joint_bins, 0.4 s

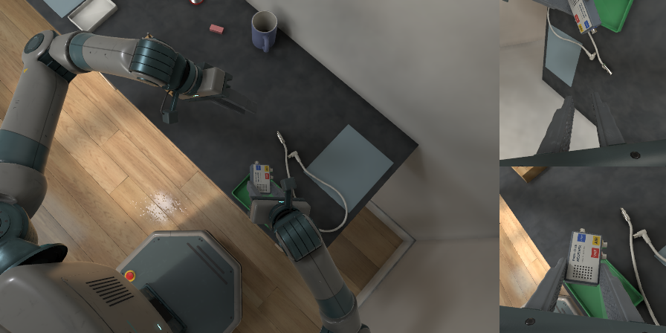R joints 44 25 -44 130 -119 96 38, 497 -4 131, 20 53 -82, 67 -69 -29, 49. L joints 64 48 -48 126 73 -79 -79, 595 142 247, 43 -49 -76, -37 67 -64, 28. Torso joints 691. Camera 371 -88 1015, 16 16 -97, 69 -72 0

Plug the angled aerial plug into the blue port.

127 128 128 128 127 127 128 76 121 105 121 92 142 128 147 52 128
